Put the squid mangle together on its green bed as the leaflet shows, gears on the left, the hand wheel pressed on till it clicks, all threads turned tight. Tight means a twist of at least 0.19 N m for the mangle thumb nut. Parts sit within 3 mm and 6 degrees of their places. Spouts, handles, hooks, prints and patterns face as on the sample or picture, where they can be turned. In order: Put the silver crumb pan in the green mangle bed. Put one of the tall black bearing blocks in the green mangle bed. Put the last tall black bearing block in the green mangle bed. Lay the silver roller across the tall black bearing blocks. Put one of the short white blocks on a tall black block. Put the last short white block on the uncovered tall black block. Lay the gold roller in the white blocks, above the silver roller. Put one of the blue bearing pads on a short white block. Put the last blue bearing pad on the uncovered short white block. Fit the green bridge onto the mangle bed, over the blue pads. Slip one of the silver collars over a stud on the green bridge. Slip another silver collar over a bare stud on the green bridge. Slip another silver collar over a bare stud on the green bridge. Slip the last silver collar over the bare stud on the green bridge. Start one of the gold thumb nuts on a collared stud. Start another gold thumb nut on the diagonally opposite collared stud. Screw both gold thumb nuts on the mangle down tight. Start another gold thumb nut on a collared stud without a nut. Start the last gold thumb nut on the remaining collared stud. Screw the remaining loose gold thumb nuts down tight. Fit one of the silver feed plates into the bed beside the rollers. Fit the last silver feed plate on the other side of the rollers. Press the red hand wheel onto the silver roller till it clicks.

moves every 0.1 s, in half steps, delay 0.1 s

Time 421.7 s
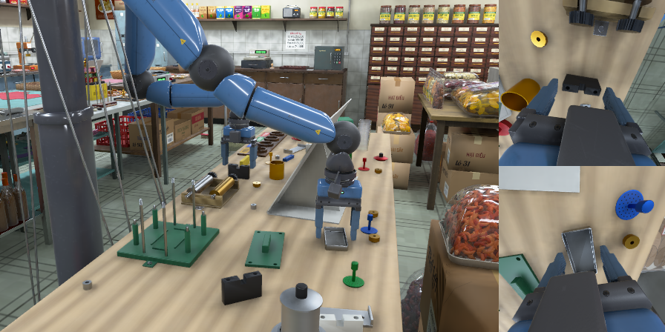C516 R551613483500600500599500487068e480517490 L493605603499600500406499535088e414537603

hold
hold
hold
R500500500500500500495 L500500500500500500495
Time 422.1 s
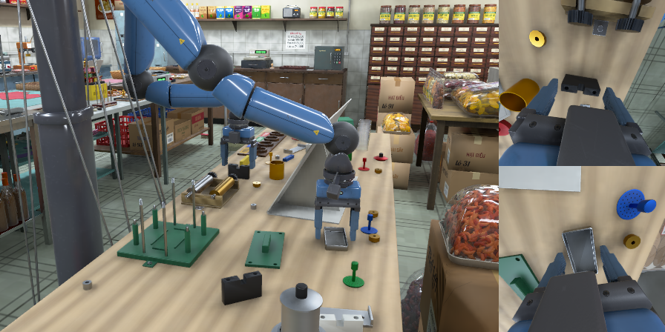C516 R551613483500600500599500488068e480517490 L493605603500600500406500535088e414537603

L500500500
hold
L500498500500500500495
R500498500500500500495
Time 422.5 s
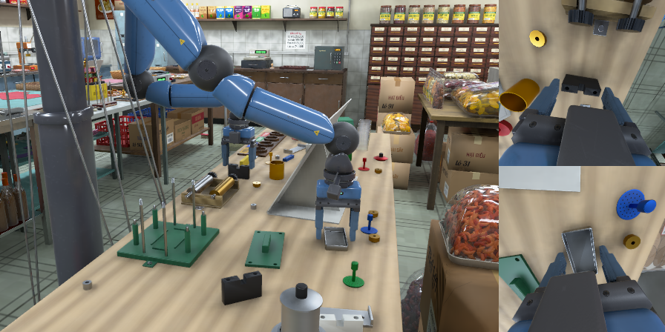C516 R551613483500600500599500488063e480517490 L493605603500600500406499535083e414537603

L500500500500500500495
R500500500500500500495
L500500500500500500495
R500500500500500500495
